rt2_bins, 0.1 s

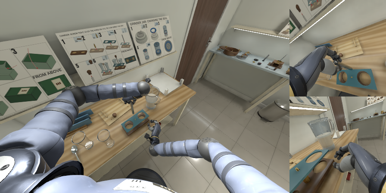R 500 45 43, 63 58 -52, 76 -60 25, 14, tips 15 32 125, 23 61 126, 7 61 125, -10 40 66, -21 39 60. L 526 193 245, 2 0 -100, -26 -96 -1, 10, tips 15 -35 124, 24 -58 126, 7 -61 125, -10 -42 56, -22 -42 51. Base. Head 11 48. Camera 128 16 778, 66 13 -74, 20 -98 0

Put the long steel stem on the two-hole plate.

0 129 129 128 128 128 127 218 128 128 128 128 128 128 128 128 128 128 128 128 128 128 128 124 125 126 128 129 133 255 128 128 128 128 128 128 128 128 128 128 128 128 128 128 128 128 128 128 128 128
